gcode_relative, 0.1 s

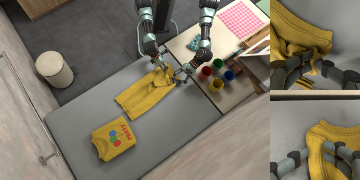R 579 -87 20, 3 41 -91, 87 44 22, 23, tips 0 -19 142, 12 21 144, -12 22 145. L 697 -16 32, 36 -56 -75, 58 76 -29, 0, tips 0 7 142, 12 -10 146, -12 -10 146. Base. Camera 1149 -304 1197, -33 2 -94, 5 100 1

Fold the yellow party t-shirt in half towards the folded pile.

T1 G91 G1 X0.6 Y0.4 Z0.5 A0.4 B-0.8 C-0.2 S0.0
T1 M100 (thumb) 0.0 4.1 -1.1
T1 M100 (index) 0.0 -3.7 -1.2
T1 M100 (middle) 0.0 -3.7 -0.9
